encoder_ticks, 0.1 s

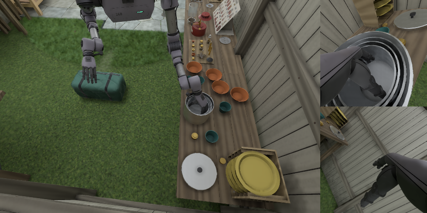R joints -55 14 138 -24 -18 16, 285 -303 1094, 52 -19 -83, 84 26 47, 96, tips 15 -12 123, 26 105 124, 5 106 125, -16 106 122, -40 102 103. L joints 8 7 77 -8 -56 53, 515 357 889, 6 -23 -97, -71 -70 12, 96, tips 15 9 124, 26 -102 125, 5 -103 125, -16 -104 121, -39 -100 104. Torso joints 642. Base. Camera 1019 31 1867, -50 7 -86, 16 99 -2
1424,2211,3621,1773,1842,2233,96,15,-12,123,26,105,124,5,106,125,-16,106,122,-40,102,103,2134,2131,2925,1956,1409,2650,96,15,9,124,26,-102,125,5,-103,125,-16,-104,121,-39,-100,104,642,0,0,2048

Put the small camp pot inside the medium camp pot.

1424,2211,3621,1773,1842,2233,96,15,-12,123,26,105,124,5,106,125,-16,106,122,-40,102,103,2134,2131,2925,1957,1408,2650,88,15,0,126,26,-100,126,5,-102,125,-16,-101,121,-38,-98,105,642,0,0,2048
